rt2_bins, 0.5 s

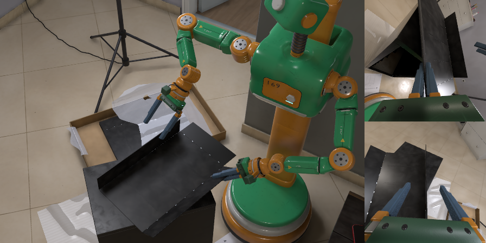R 377 -344 790, 64 -24 -73, -32 -95 3, 80. L 369 -94 671, 33 -78 -54, -16 -61 78, 4. Camera 1278 340 2093, -56 -36 -75, -53 85 0

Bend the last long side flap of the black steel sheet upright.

0 128 128 128 128 128 128 1 127 122 133 196 110 124 255
